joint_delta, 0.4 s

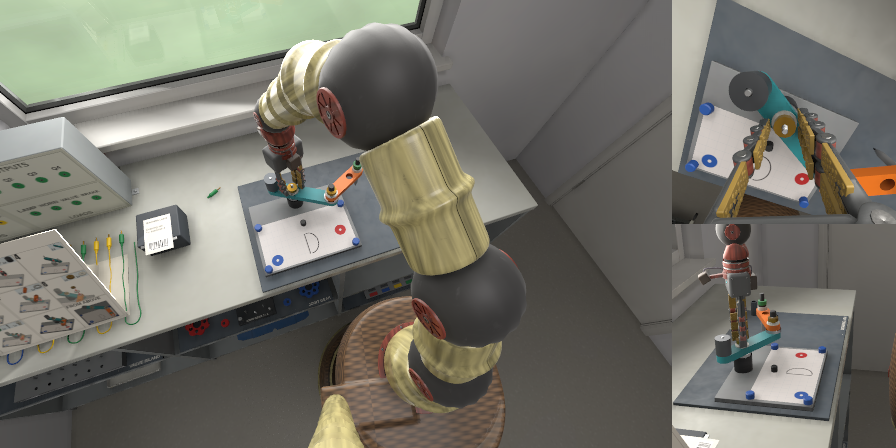R joints -27 20 25 92 0 43 169, 546 265 119, -1 0 -100, 62 -78 0, 37. Torso joints 255. Camera 40 189 875, 44 -5 -90, -10 -99 0

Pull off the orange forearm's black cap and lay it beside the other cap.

R501485492503500520500499
